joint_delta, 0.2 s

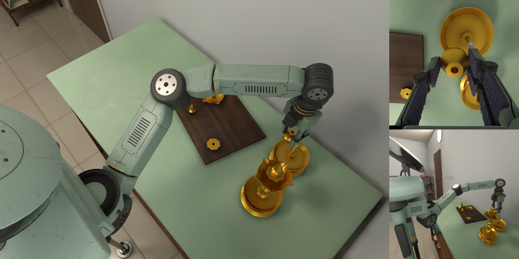R joints -22 115 86 73 69 99 -44, 783 -182 169, 4 -1 -100, -17 -98 0, 39. Torso joints 620. Base. Camera 278 -312 901, 34 40 -85, 75 -66 -1

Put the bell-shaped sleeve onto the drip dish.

R553494518449514497503491 B500500500
